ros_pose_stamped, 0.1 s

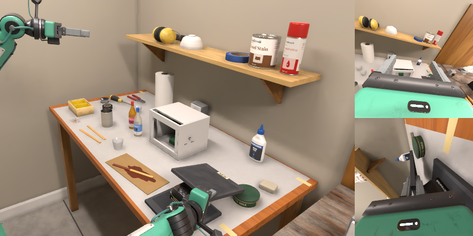R 657 -90 90, 92 33 -21, -23 0 -97, 11. L 477 414 524, 97 -23 -12, -21 -97 14, 96. Camera 134 -557 660, 57 71 -41, 79 -61 5
right_pose: {position: {x: 0.6570, y: -0.0903, z: 0.0900}, orientation: {x: -0.620, y: 0.472, z: -0.341, w: 0.526}}
right_gripper: {position: 0.0114}
left_pose: {position: {x: 0.4766, y: 0.4143, z: 0.5240}, orientation: {x: 0.748, y: -0.035, z: 0.652, w: 0.124}}
left_gripper: {position: 0.0960}

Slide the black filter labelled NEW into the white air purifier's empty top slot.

right_pose: {position: {x: 0.6543, y: -0.0889, z: 0.1259}, orientation: {x: -0.618, y: 0.467, z: -0.348, w: 0.529}}
right_gripper: {position: 0.0000}
left_pose: {position: {x: 0.4915, y: 0.4030, z: 0.5264}, orientation: {x: 0.761, y: -0.094, z: 0.628, w: 0.133}}
left_gripper: {position: 0.0890}
